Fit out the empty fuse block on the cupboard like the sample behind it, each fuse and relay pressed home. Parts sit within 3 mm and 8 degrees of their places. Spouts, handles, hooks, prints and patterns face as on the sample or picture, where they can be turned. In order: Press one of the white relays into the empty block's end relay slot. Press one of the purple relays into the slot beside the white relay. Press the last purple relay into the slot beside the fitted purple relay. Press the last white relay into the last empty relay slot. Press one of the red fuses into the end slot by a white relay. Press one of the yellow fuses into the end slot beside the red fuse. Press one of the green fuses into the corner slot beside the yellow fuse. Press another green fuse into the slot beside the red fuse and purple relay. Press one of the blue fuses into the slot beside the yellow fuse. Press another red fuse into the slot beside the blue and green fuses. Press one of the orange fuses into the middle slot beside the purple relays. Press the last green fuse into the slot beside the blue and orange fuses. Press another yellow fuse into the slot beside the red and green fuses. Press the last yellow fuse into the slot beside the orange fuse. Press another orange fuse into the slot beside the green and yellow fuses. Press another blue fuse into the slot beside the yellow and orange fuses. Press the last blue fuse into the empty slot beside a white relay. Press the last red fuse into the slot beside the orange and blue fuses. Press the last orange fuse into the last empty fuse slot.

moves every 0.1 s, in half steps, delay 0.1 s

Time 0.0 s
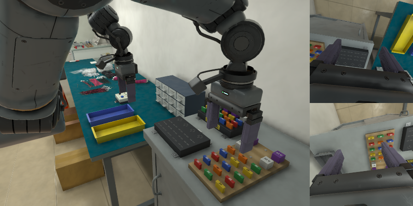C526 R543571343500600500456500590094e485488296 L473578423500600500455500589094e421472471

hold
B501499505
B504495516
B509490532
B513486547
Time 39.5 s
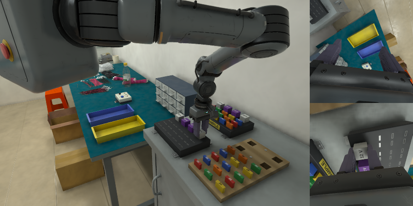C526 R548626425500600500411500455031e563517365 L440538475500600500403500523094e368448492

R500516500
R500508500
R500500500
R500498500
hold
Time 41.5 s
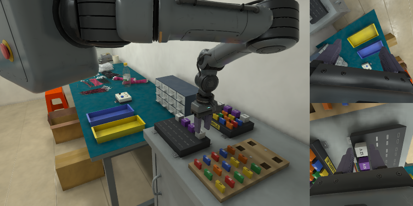C526 R550618419500600500411500455040e564511354 L440538475500600500403500523094e368448492

R524508404
R524522412
R518536428
R512546454
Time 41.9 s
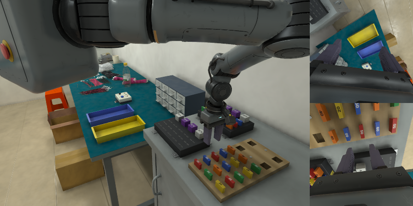C526 R555621399500600500411500455040e563512336 L440538475500600500403500523094e368448492

R505550478
R503542495
R500528500
R500514500
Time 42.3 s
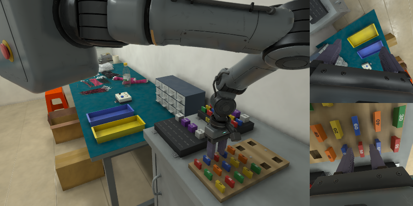C526 R556631395500600500411500455040e562516337 L440538475500600500403500523094e368448492

hold
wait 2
R500500500500500500460
hold
hold
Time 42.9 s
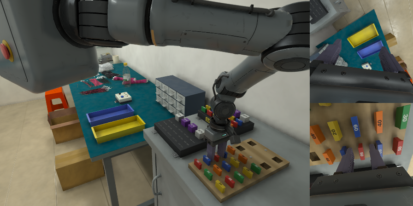C526 R556632395500600500411500455040e562516337 L440538475500600500403500523094e368448492

hold
hold
hold
hold
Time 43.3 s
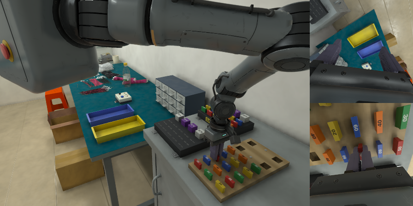C526 R556632395500600500411500455009e562516337 L440538475500600500403500523094e368448492

hold
R498494500
R500482500
R499462504500498500500e501480496
R495442512500490500500
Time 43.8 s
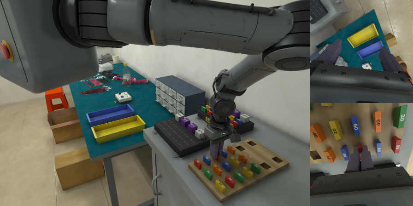C526 R556628395500600500411500455009e562514336 L440538475500600500403500523094e368448492

R486440526500476500500
R473450543500458500500
R465466560500438500500
R463482567498418500500
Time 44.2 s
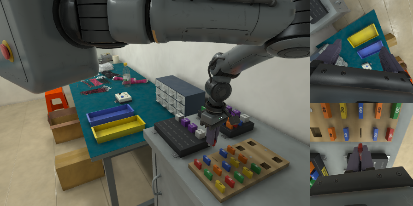C526 R552617402500600501425501434009e563510338 L440538475500600500403500523094e368448492

R461492567498404500500e508488584
R459496568500398500500e504486583
R459496569502396500500e497492583
R459498569500396500500e493492584
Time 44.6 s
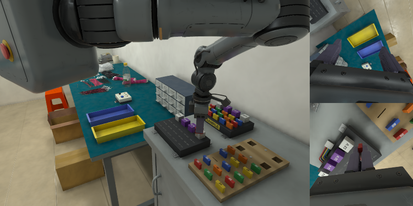C526 R542615419500600500498500400009e564508360 L440538475500600500403500523094e368448492

R461498569500394500500e489486583
R461496569500394500500
R461496567500394500500
R459496568502394501500
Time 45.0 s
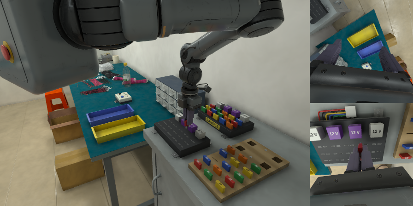C526 R533615434500600500571499430009e561505379 L440538475500600500403500523094e368448491

R459496568502394501500e468482580
R459496569500394500500
R461500569500400500500
R461508567500412500500
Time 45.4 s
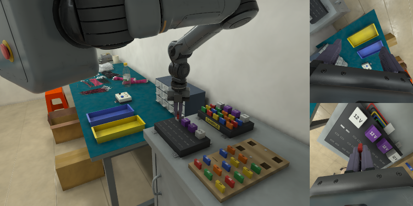C526 R524614449500600500600500502009e553502397 L440538475500600500403500523094e368448492

R466520555500430500500
R476536539500448500500
R489538521502468500500
R496528509502486500500
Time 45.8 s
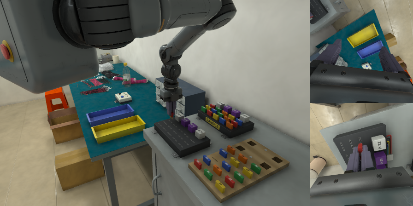C526 R518621459500600500591500542009e545505407 L440538475500600500403500523094e368448492

R499516502500496500500
hold
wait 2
R501502498
R500504500
